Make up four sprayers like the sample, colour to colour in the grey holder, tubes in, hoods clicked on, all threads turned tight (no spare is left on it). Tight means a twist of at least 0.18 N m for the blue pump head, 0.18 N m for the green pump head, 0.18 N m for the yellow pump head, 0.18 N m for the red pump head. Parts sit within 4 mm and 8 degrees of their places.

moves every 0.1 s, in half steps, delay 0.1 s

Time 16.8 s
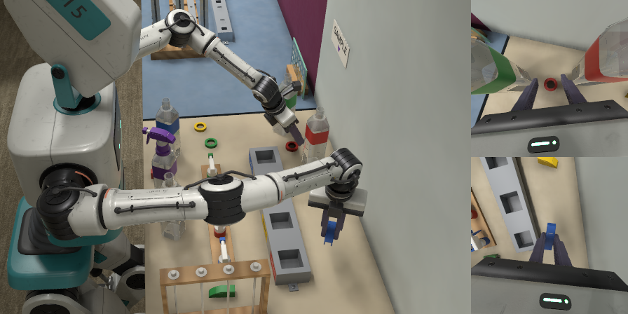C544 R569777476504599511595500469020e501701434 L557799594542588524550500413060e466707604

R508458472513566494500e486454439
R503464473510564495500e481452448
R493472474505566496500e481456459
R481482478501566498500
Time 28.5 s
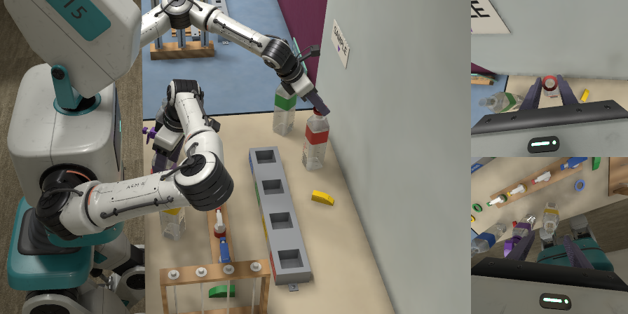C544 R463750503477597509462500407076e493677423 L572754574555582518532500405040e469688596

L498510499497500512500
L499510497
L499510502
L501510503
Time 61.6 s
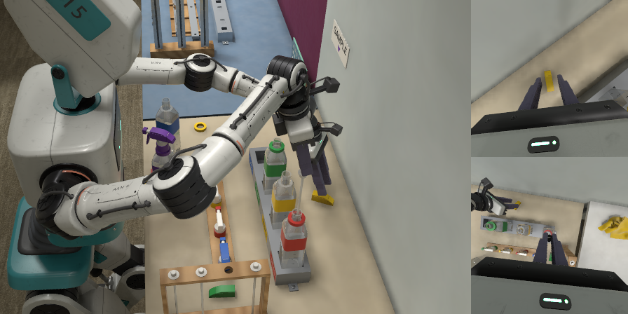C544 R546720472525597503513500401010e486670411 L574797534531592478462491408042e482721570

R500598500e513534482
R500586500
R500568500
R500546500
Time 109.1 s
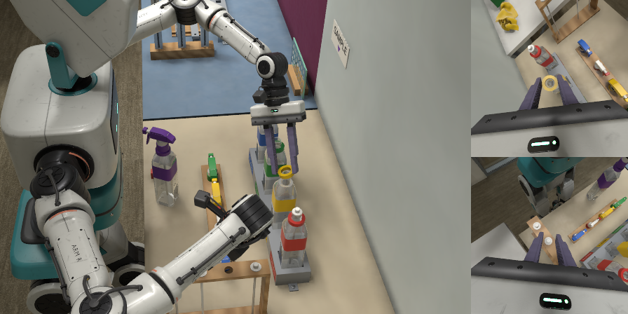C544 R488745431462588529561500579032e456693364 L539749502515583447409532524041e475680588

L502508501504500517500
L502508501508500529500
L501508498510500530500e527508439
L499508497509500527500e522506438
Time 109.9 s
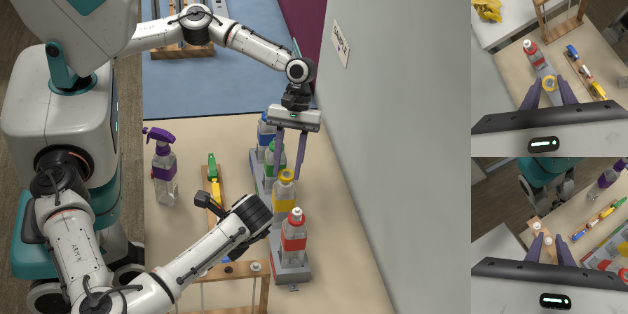C544 R488745431462588529561500579032e456693364 L540753502489588454403501526041e482685570

L499510502
L500510500
L500510500
L500510500
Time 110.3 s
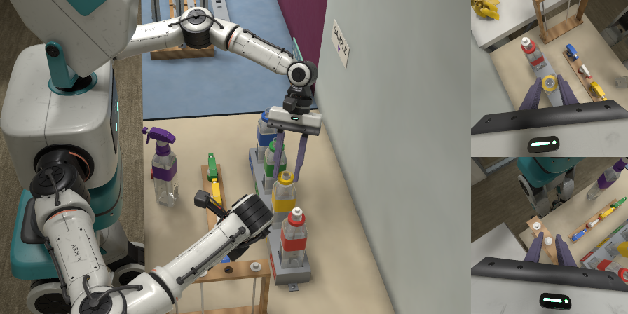C544 R488745431462588529561500579032e456693364 L540755502488588454403500526041e483687569

L500510500
L500508500
L500504500
hold
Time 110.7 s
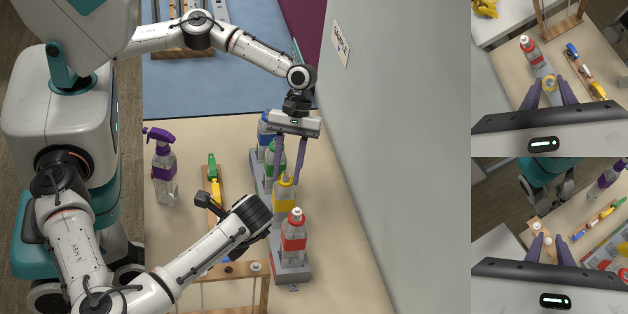C544 R488745431462588529561500579032e456693364 L539757502488588454403500526041e483688570

L502502501
hold
hold
R500518500 L500502500500500500517
R499534502
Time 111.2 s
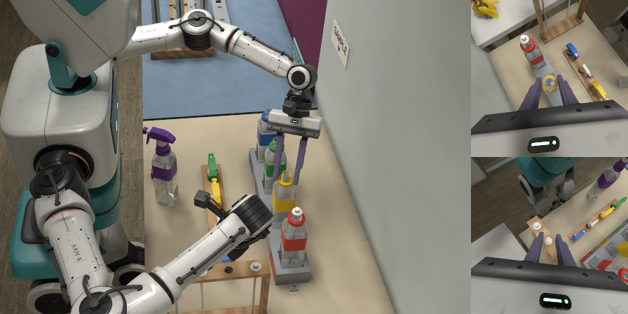C544 R488745431462588529561500579032e456693364 L540757502488588454403500526041e483688570

R500536500
R500526500
R502514501
hold
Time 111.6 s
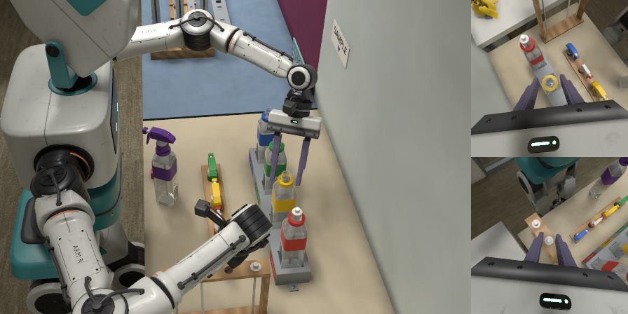C544 R488752431461588529561500580032e456695363 L540757502488588454403500526058e483688570

hold
R500500500501500498468
hold
hold
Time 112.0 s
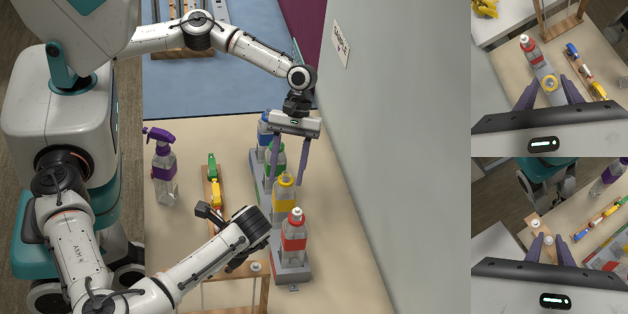C544 R488753432462588529561500580032e456695363 L540757502488588454403500526058e483688570

hold
hold
hold
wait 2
R500472500 L500474500
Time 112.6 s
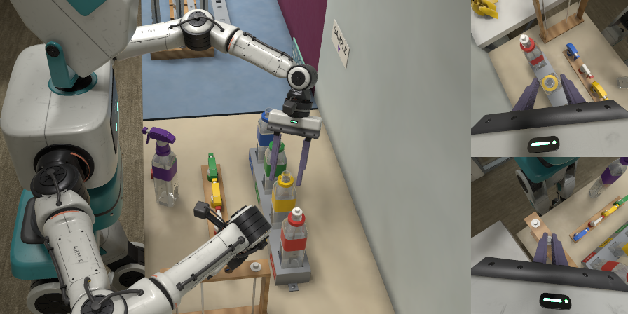C544 R488753432462588529561499579010e456695363 L540757502488588454403500526058e483688570

R500442500 L500450500
R500414500 L494444506502496501500
R500394500499500502500 L487452518504490500500e487458525
R500384500e519466512 L469470545512476500500e469442561
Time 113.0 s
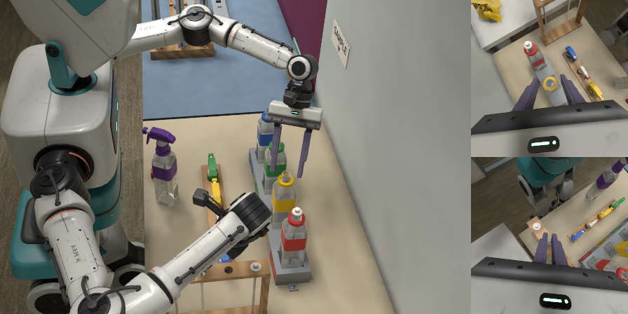C544 R488741431463588530561499579010e456693363 L539749502489588454403500524058e482684571

R499386502e519462515 L451488566515462502500e454442587
R496400502 L446500570514460504500e450448579
R499418502 L452508564513462506500e454456558
R501426498e510460514 L454510561515464507484
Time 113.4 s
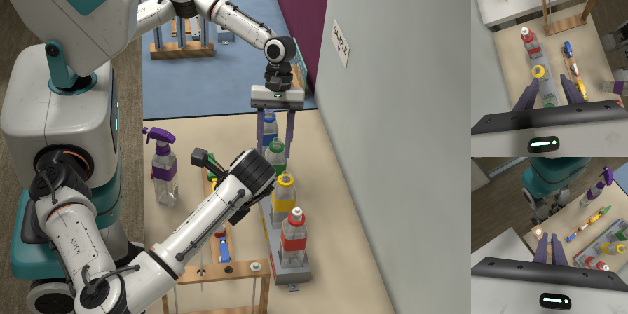C544 R488717432463588529561500579010e460685366 L530745514498592461400498500058e473671586

R500426500e496436514 L442512570515458510500
R500424504e484416518 L426514583519448512500
R510438525500508500500e494428525 L413516585518444516500e442484558
R525456551500516500500e512450529 L408518579517442518500e446508563
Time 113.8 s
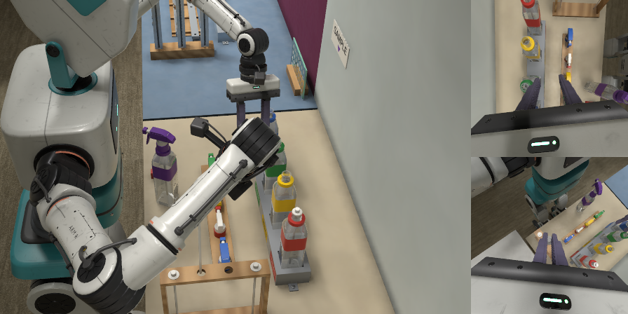C544 R488700432462588529561500579010e460672370 L517748530504596473406494465042e461662597

R537476580500524500500e526460538 L401520570515440521500e447514558
R546486603500532500500e532462544 L395518561514440523500e447520554
R550492612501536498500e533464549 L389516553511440524500e448528552
R551496615501536498500e532466551 L383516542508440524500e445538553
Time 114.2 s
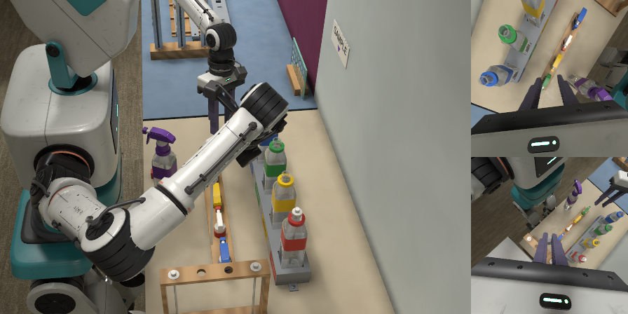C544 R497693451468588536576501565010e467659381 L492752547499599486437488423042e445666614

R552496613501536498500e531468555 L384522533506442525500e443542549
R552494613501538498500e531470560 L387534526503444525500e442554546
R553496614501538498500e537482561 L397554520499450523500e442574544
R553496614501536498500e545498564 L410574519499456521500e446578537
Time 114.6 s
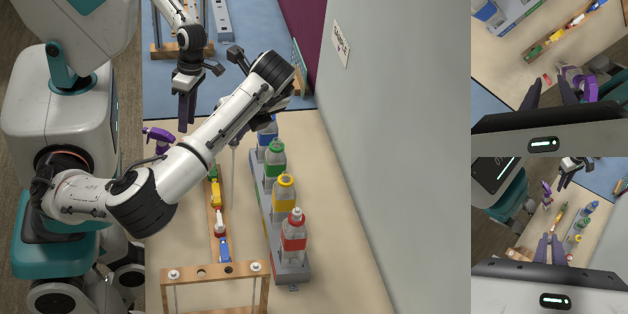C544 R506692473478588542589501545010e473654392 L470757553489598486474483405042e434675623

R554496612503536499500 L432592514499466516500e457574527
R554494612504536498500 L451604510498476511500e472570515
R553494611502536497500 L467608507498484506500e489556507
R553494611501538498500e529498589 L481604504501490503500e507546500
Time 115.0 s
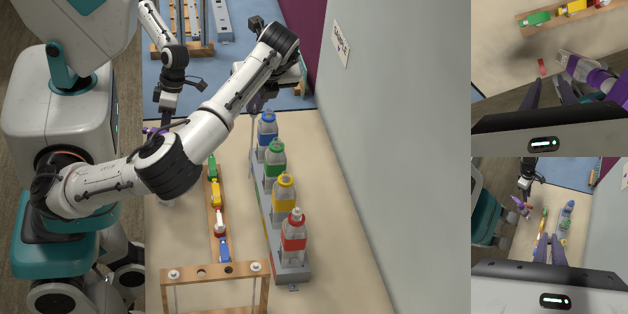C544 R518691498490588546598501519010e481651409 L454777556482596480503480402042e424691629

R555496611501538498500e526506597 L490586501e517538496
R555498611503536499500e511498606 L497560501500498500500
R550502605503534499500 L499532502
R545508594502532497500 L500510500
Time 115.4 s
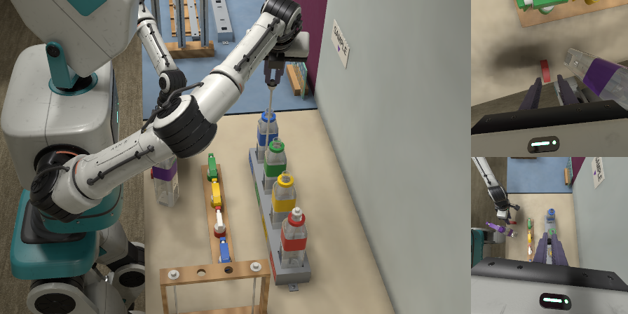C544 R530690523503588547600501492010e485650432 L451796557481596480508481402042e427700628

R532522565502522497500
R517532532501512498500
R510522511
hold
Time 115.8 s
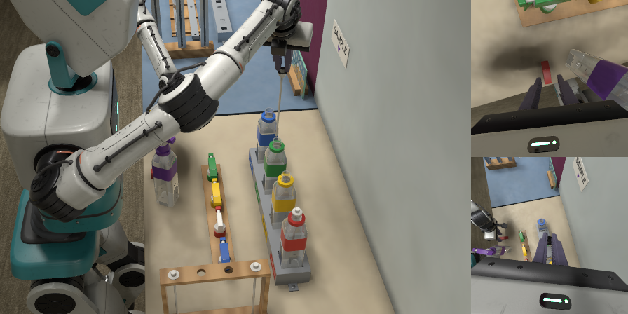C544 R536694537512588546597500475010e486652447 L451797557482596479508481402042e427700628

R499502502
R500502500
hold
hold
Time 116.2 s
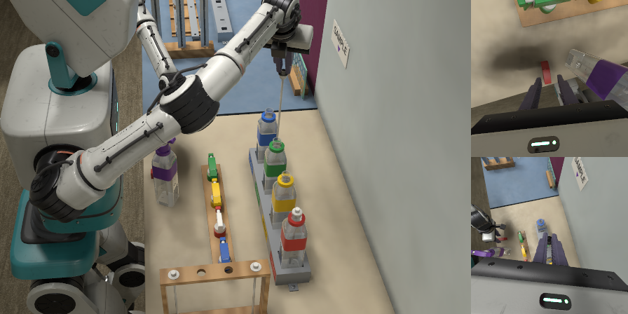C544 R537695538513588546597500475010e486653447 L451797557482596479508481402042e427700628

R500514500
R502528501e503502492
R503538499
R501546498
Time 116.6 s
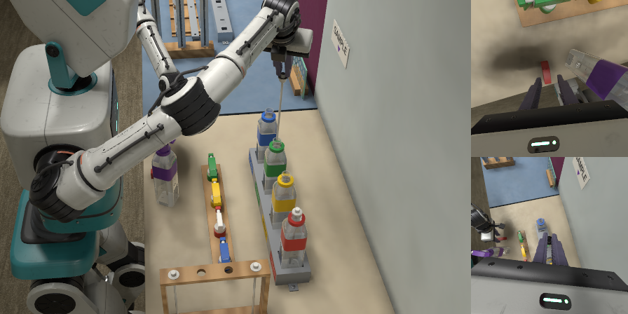C544 R537699538512588546597500475010e486653446 L451797557482596479508481402042e427700628

R500568500
R500588500e515522484
R500598500e516524486
R500600500e518530490
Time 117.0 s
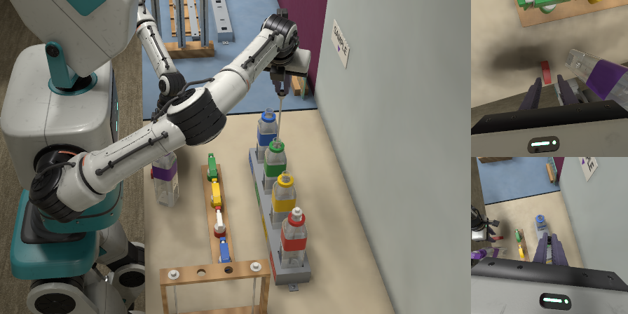C544 R537713538513588546597499475010e489657443 L451797557482596479508481402042e427700628

R500602500e519532496
R501600498e517534499
R500586500
R500568500
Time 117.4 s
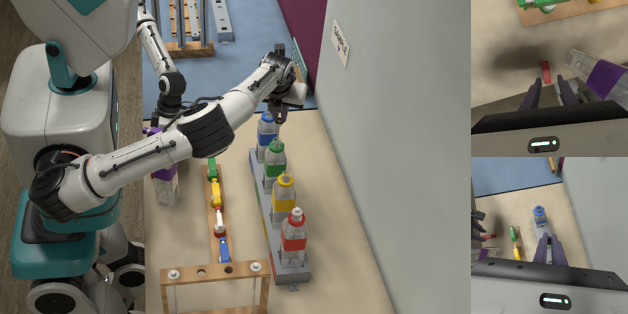C544 R537736538512588546597500475010e493664441 L451797557482596479508481402042e427700628

R500544500
R500528500
R500522500
R500518500
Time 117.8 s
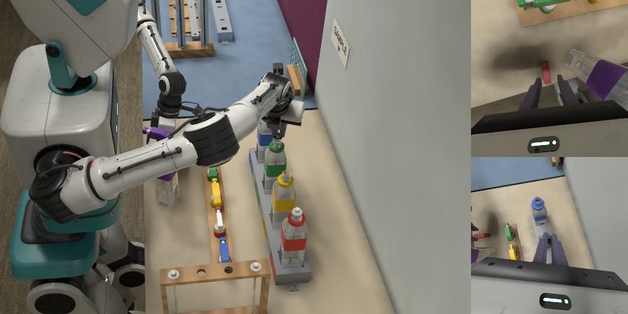C544 R537747538512588546597500475010e496669442 L451797557482596479508481402042e427700628

hold
hold
hold
R501504498500500500517 L500524500
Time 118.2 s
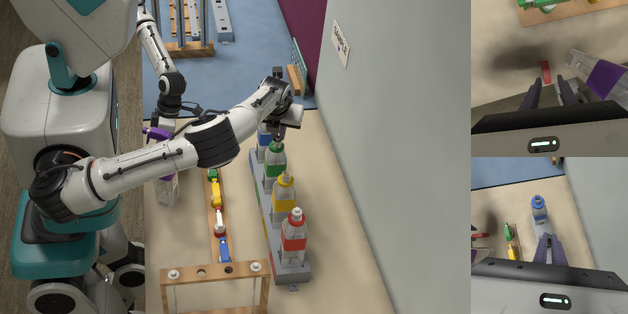C544 R537749538513588546597500475010e496670442 L451797557482596479508481402042e427700628

L502544501
L502546501e510526495
L500536500
L499520502
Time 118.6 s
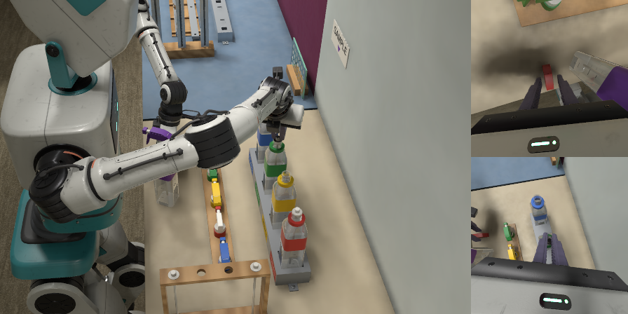C544 R537749538513588546597500475017e496670442 L451805557481596479508481402042e430703627

hold
hold
L500500500500500500469
hold
hold
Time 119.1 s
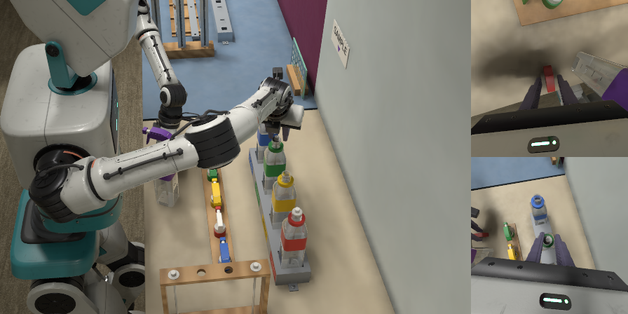C544 R537749538513588546597500475027e496670442 L451807557481596479508481402042e430705627

hold
hold
hold
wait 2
R499482502 L501474498
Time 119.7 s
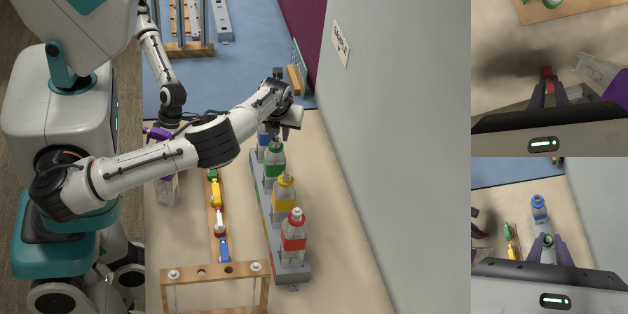C544 R537749538513588546597500475027e496670442 L451807557482596480508481402020e430705627

R499466497500500500504 L506446499500502500500
R496472476497498501500e492480479 L523424498502510501500
R490492449496494502500e494480461 L545416493502520501500
R487502419494492501500 L574428488504534500500
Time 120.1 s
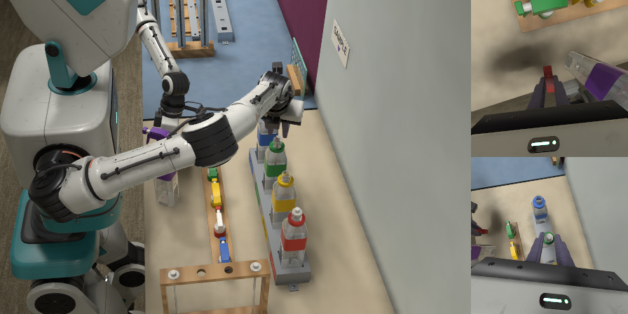C544 R536745534512588545597500476027e495667440 L455794557481596481503481402020e429701628

R482500397494488501500 L595448484507544500500
R481502384492486502500e486492406 L606466482507548500500e612476443
R480502381492486502500e479494409 L613480479506550499500e607480432
R478502382491488504500e476498411 L610486468505554496500e601486422
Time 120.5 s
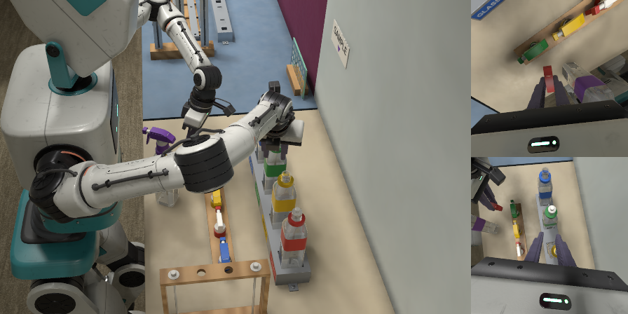C544 R532745511507591542599499485031e493664422 L476783553476597492470485406020e448696619

R478502382489488502500e472502414 L601486453507558493500
R479502380490486501500e466506415 L583486429508562491500
R479502380492486502500e461510416 L561488411507564493500
R479502380492486502500e458512421 L536488398505562492500
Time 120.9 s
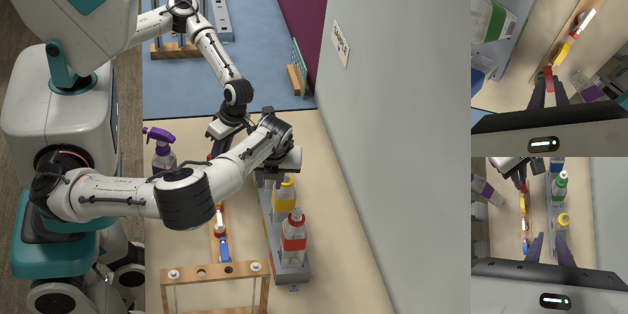C544 R528745485503593537600499494031e486665401 L496780540479597508431491428020e470693599

R480502378490486501500e454516426 L514490391504558490500
R479502380490486501500e453530428 L501494387503554492500
R480502381490486501500e451536431 L495500388502548494500
R481502384490488501500 L494516397502544494500
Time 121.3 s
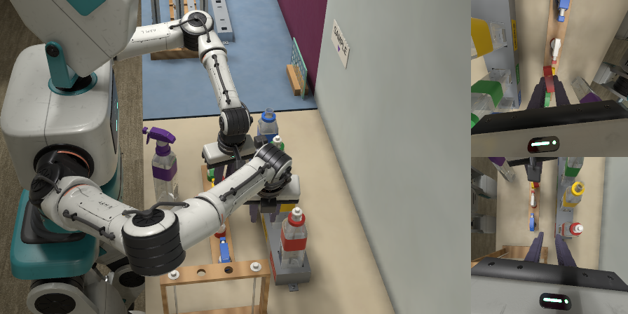C544 R523746458499595531600499505031e476669383 L499779516490598518407497464020e482692575

R483502392490488501500 L493530413499538494500
R487502416490490501500 L495540445498524496500
R491500443493494500500e477526476 L499542476
R498500470 L502526494498502499500
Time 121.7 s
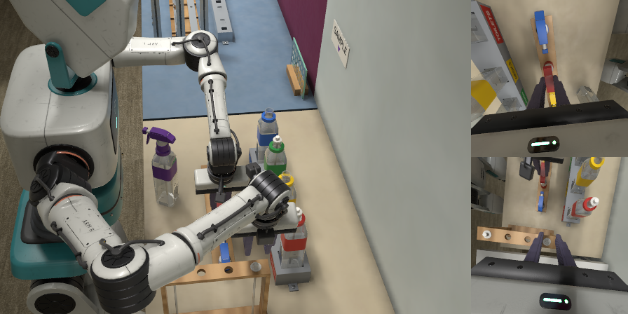C544 R519746438497597526599499513031e465676372 L498785500497598520401500487020e485696557

L500508500
hold
hold
hold
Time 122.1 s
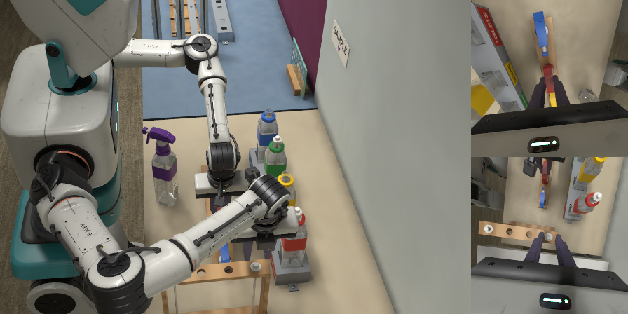C544 R519746435497597525599499513031e464679370 L498788500498598520401500488020e485698556

L501502498
L501504498
L499506497
L500508496
L501508498
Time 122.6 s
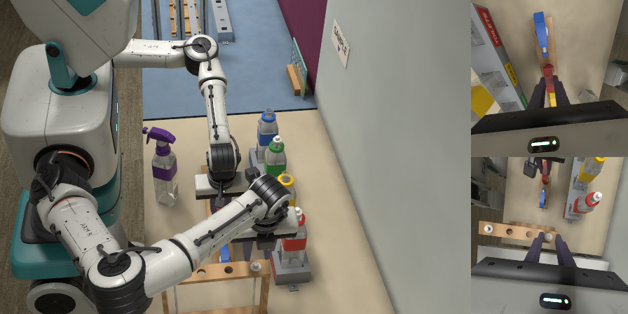C544 R519746435497597525599500513031e464678370 L498788499498598520401500488020e485698556

L500510500
L500510500
L500510500
L500510500
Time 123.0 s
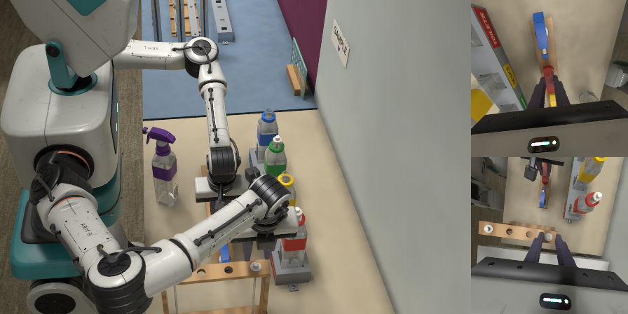C544 R519746435497597525599500513031e464678370 L498791499498598520401500487020e485700555

L500512500
L500512500
L501510503
L501510503
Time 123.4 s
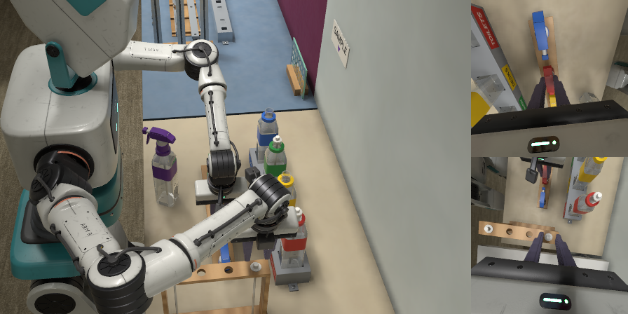C544 R519746435497597525599500513031e464678370 L498793499498598520401500488020e485701555

L501512503
L499512502
L500510500
L500510500
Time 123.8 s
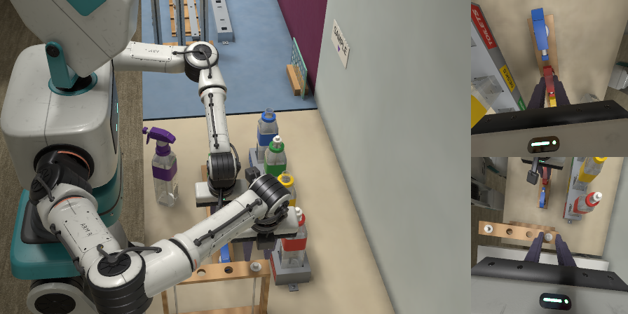C544 R519746435497597525599500513031e464678370 L498796500498598520401500488020e485703555

L500514500
L500518500e499506497
L500522500e499504497
L500526500
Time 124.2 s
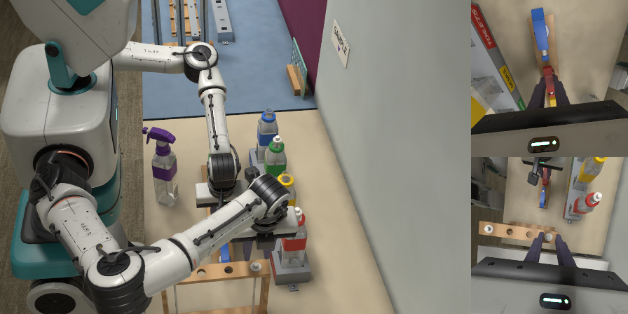C544 R519746435497597525599499513031e464678370 L498796500498598520401500487020e485703555

L500528500
L500532500
L500534500
L500530500
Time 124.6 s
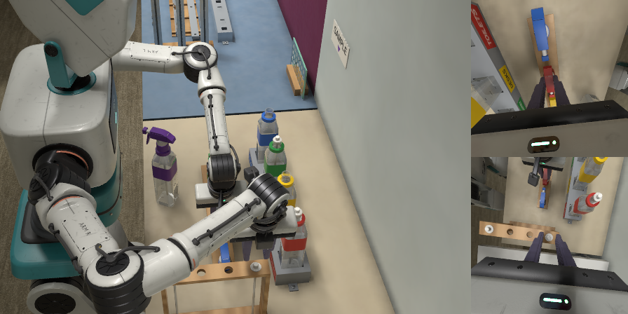C544 R519746435497597525599499513031e464678370 L498796499498598520401500487020e485703554

L500524500
L500518500
L500512500
L500508500
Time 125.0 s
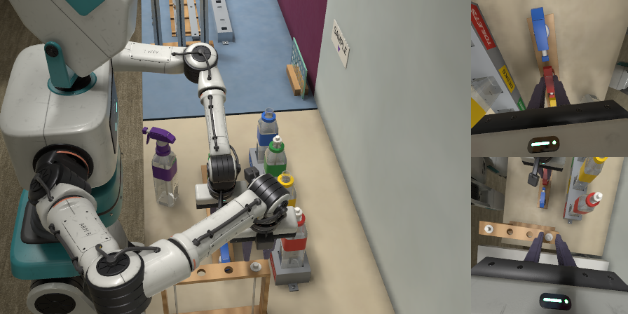C544 R519746435497597525599499513031e464679370 L498796499498598520401500487020e485703554

L500502500
L500498500
R500500500
hold
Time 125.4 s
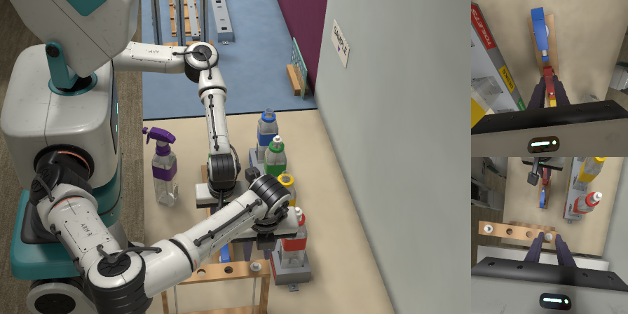C544 R519746435497597525599500513031e464679370 L498796500498598520401500488020e485703555

hold
R500504500 L500500500500500500516
R500518500
R499532502
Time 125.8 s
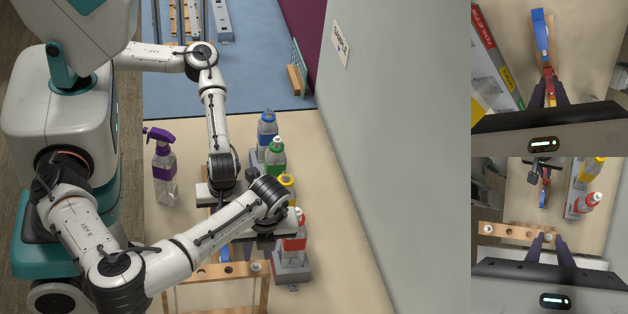C544 R519746435497597525599499513031e464678370 L498796500498598519401500488020e485703555

R499534502
R500528500
R498516499
hold
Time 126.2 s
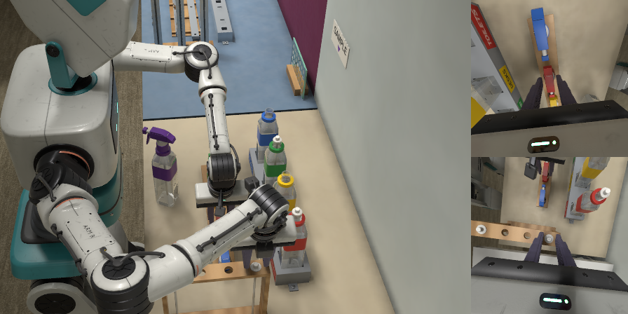C544 R519753435497597524599500513031e465681370 L498796500498598519401500488036e485703555

R500500500
R502500501500500500468
hold
R500500500
hold
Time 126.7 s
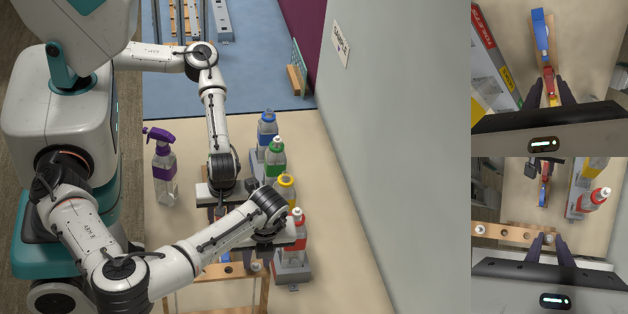C544 R519753435497597525599500513031e465681370 L498796500498598519401500488036e485703555

hold
hold
hold
hold
R500472500 L500476500
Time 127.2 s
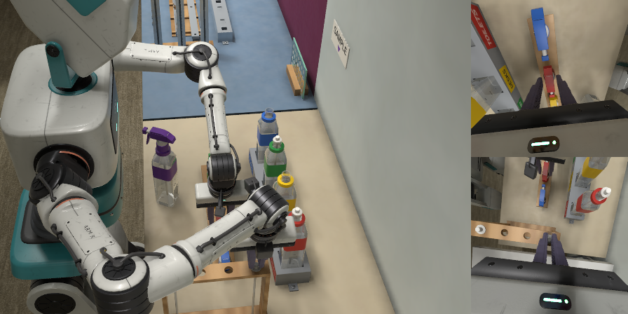C544 R519753435497597525599500513010e465681370 L498796500498598519401500488036e485703555

R500442500 L499454502500500500508
R500412500e495474504 L497450512
R500394500e498462511 L496458528497500501500
R499384502e500458514 L494474558493500500500
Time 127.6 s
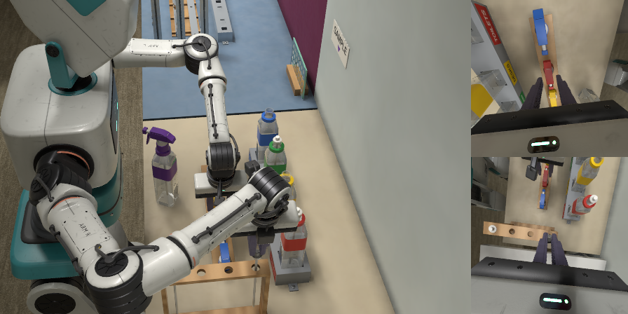C544 R519738435498597525599499513010e464678370 L498787501498598519401500488038e485698557

R499380502e504458519 L489490588491500499500
R499382502e507456523 L487500603491498499500
R500388500e507456526 L487506607488498500500
R500408500e506462525 L486508609488500500500
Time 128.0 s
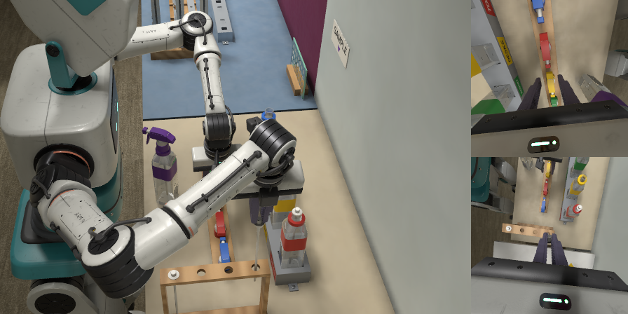C544 R519712435497597525599500513010e464668374 L495785521499599512401501487044e481694579

R501432506 L486508609490500501500e433492614
R509460527 L487508603491500499500
R516482550 L487508596491500499500
R526492578 L488508575493500500500
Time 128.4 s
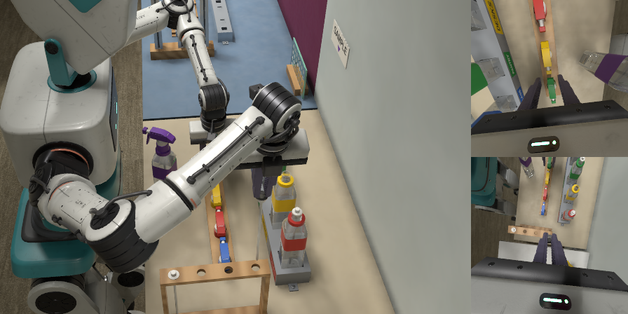C544 R520699439497597525599500513010e466660379 L492787544500600503401500487044e466693604

R533486601 L494504551496500500500
R534484611e546472588 L497502527
R534484614e541474597 Le496498502
R536484615e540478601
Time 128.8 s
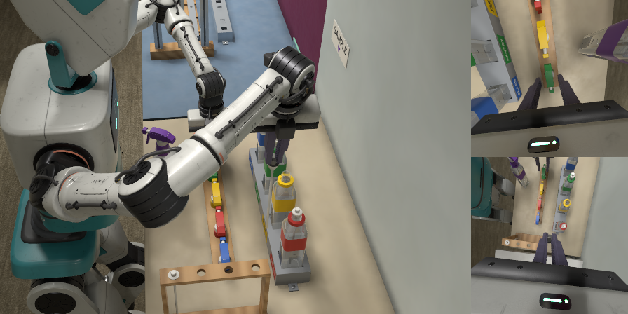C544 R527696462496597524599501513010e476654394 L491788554500600500401500487044e455695615

R536484615e538482604
R534484614e534490611
R536486612e527500621
R534494604e521508620 L500500500
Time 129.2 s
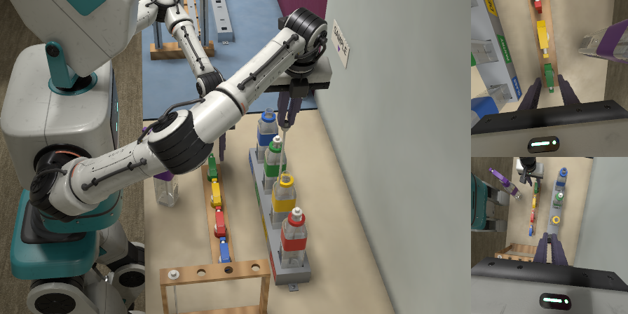C544 R534692487496597524599501513010e484650419 L491788554500600500401500487044e455694615

R529504592
R521518561
R511528528
R505518508
